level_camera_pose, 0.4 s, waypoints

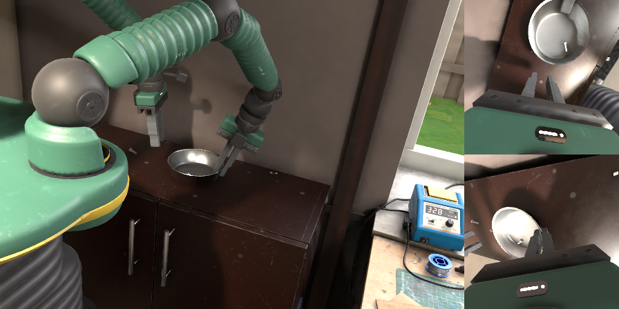R 41 620 1121, -34 94 6, 92 35 -16, 7. L -135 576 1170, 14 99 1, -17 4 -98, 24. Base. Camera 651, 5 45 89, 99 -11 0
R510655530466594506592535484007 L466644543514599501483504402024 B500500500

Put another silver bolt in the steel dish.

R510655530466594506592534484005 L447645556500600500441500419024
